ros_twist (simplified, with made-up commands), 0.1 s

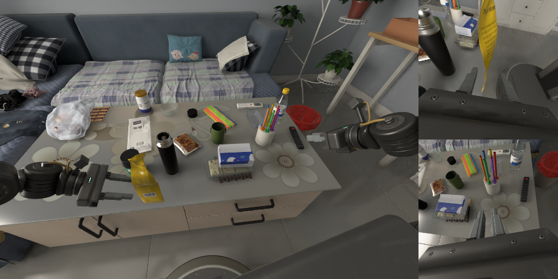R 401 -476 707, 72 5 -70, 8 -100 0, 14. L 443 136 624, -12 -87 -48, -98 17 -7, 45. Base. Camera 127 -24 1098, 67 -21 -71, -30 -95 0

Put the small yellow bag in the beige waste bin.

right_twist: {linear: {x: 0.000, y: 0.000, z: 0.000}, angular: {x: 0.00, y: 0.00, z: 0.00}}
right_gripper: {position: 0.014}
left_twist: {linear: {x: 0.002, y: 0.012, z: 0.008}, angular: {x: 0.00, y: 0.00, z: 0.00}}
left_gripper: {position: 0.045}
cmd_vel: {linear: {x: 0.000, y: 0.000}, angular: {z: 0.00}}
